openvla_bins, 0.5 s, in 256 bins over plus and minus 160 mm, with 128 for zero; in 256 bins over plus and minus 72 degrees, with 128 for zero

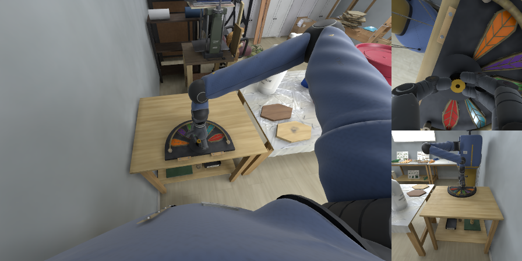R 19 73 782, 0 59 81, -49 -70 51, 17, tips 0 -21 158, 15 16 160, -15 21 161. Base. Head -4 54. Camera 725, 0 -59 -81

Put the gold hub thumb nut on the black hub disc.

131 126 128 128 91 77 46 128 122 129 128 133 128 128 135 129 128 128 128 128 128
